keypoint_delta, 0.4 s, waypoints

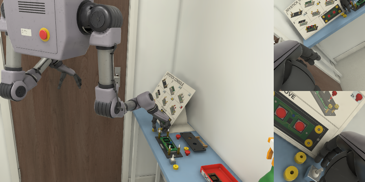R 172 651 1186, 0 100 0, 97 0 24, 37, tips 15 21 124, 23 73 126, 5 73 125, -11 40 66, -27 38 59. L -373 465 1306, 0 100 0, -94 0 -34, 96, tips 15 12 123, 26 -105 124, 5 -106 125, -16 -106 122, -40 -102 103. Base. Camera 1484, 2 34 94, 100 -6 0

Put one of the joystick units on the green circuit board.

R499510500507501502498501499t500502500i500498500m500498500r500500500l500500500 L500500500 B500500500
